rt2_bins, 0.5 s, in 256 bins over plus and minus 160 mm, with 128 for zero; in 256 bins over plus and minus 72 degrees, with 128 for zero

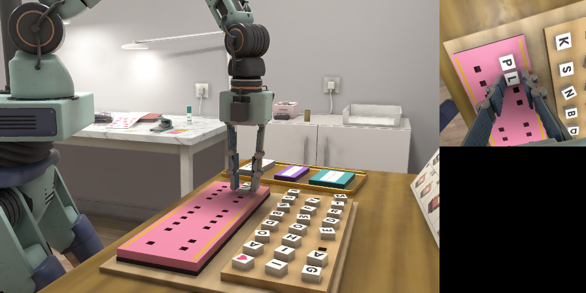R 469 -115 59, 0 0 -100, 92 -39 0, 31. Base. Camera 385 -993 307, 4 98 -20, 100 -4 0

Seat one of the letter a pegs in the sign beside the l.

0 139 88 143 128 128 151 199 128 128 128
